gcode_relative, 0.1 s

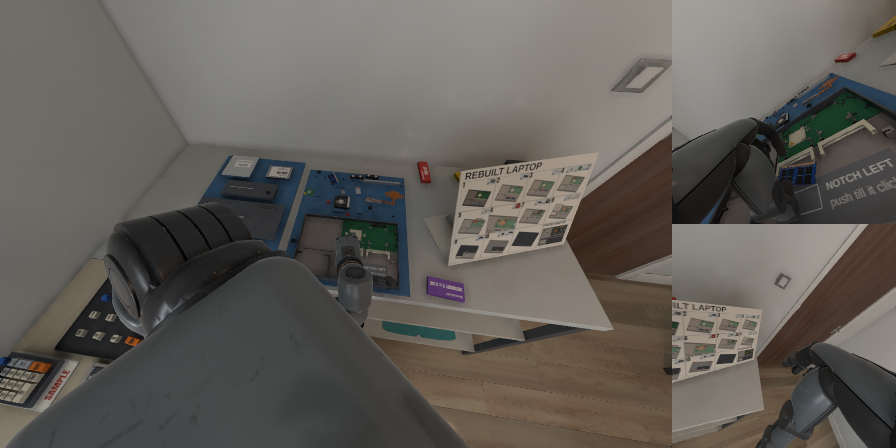R 582 -242 430, 0 0 -100, 100 0 0, 96, tips 17 -13 122, 29 106 123, 6 107 125, -18 107 121. L 348 264 41, 17 24 -96, -58 -76 -29, 20, tips 17 -21 108, 26 -71 109, 6 -44 75, -13 -40 67. Base. Head 48 55. Camera 99 53 661, 39 43 -82, 74 -68 0

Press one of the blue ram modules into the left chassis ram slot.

T2 G91 G1 X0.0 Y0.0 Z0.0 A0.0 B0.0 C0.0 S19.1
